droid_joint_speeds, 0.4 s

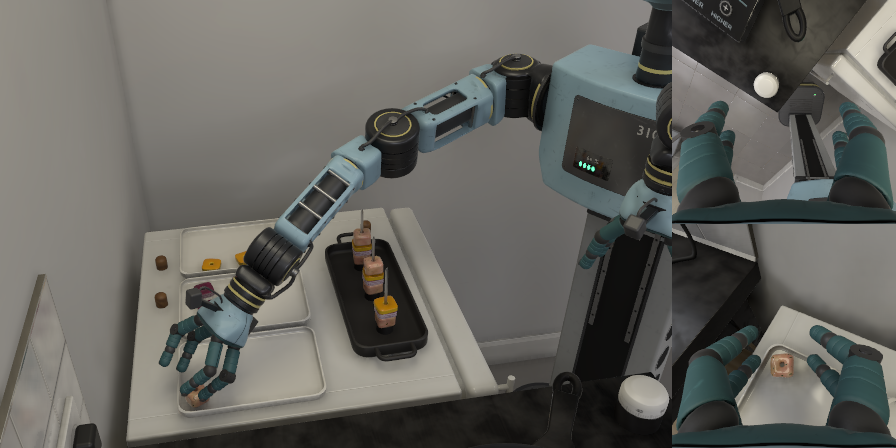R joints 82 20 -101 31 -109 33 -53, 794 -306 64, 73 -12 -67, -16 -99 1, 53, tips 19 -34 131, 19 35 131, -19 35 131, -19 -35 131. L joints 118 48 -89 110 -64 104 -24, 399 164 284, 0 0 -100, 0 -100 0, 112, tips 19 66 131, 19 -66 131, -19 -66 131, -19 66 131. Torso joints 683. Base. Camera 1164 384 837, -59 -59 -56, -70 71 -1

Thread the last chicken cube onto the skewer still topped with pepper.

[-0.09, -0.09, 0.02, -0.16, 0.03, -0.06, -0.04, 0.86, 0.000, 0.033, 0.000, 0.000, -0.031, 0.001, 0.000, -0.035, 0.001, 0.000, 0.036, 0.001, 0.00, 0.00, 0.00, 0.00, 0.00, 0.00, 0.00, 0.00, 0.000, 0.000, 0.000, 0.000, 0.000, 0.000, 0.000, 0.000, 0.000, 0.000, 0.000, 0.000, 0.000, 0.000, 0.000, 0.000]
